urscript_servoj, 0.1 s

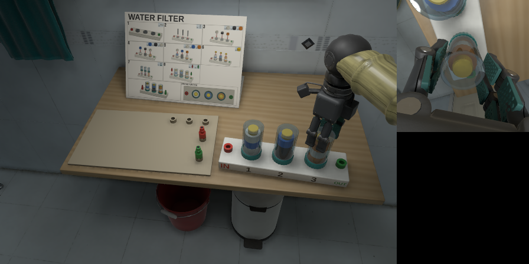R joints 115 57 66 97 -78 -87 -30, 762 -391 137, -1 -2 -100, 91 -40 0, 52. Torso joints 584. Base. Camera 159 -322 722, 63 29 -72, 36 -93 -6
servoj([2.0121, 1.0011, 1.1567, 1.6904, -1.3548, -1.5250, -0.5202])
rq_move(136)
set_torso([0.584])
set_base([0.000, 0.000, 0.0000])

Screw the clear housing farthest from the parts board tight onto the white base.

servoj([2.0261, 1.0015, 1.1362, 1.6954, -1.3561, -1.5103, -0.0840])
rq_move(142)
set_base([0.000, 0.000, 0.0003])
